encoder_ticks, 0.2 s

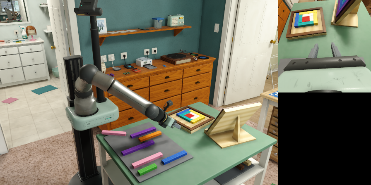R joints 15 54 51 97 20 29 86, 551 357 102, -3 77 -63, 100 4 1, 43. Torso joints 537. Base. Camera 1395 -387 783, -79 47 -40, 52 86 -2
2215,2663,2626,3146,2281,2381,3031,43,537,0,0,2048

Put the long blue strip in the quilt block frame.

2250,2683,2614,3094,2258,2441,3022,46,536,0,0,2048
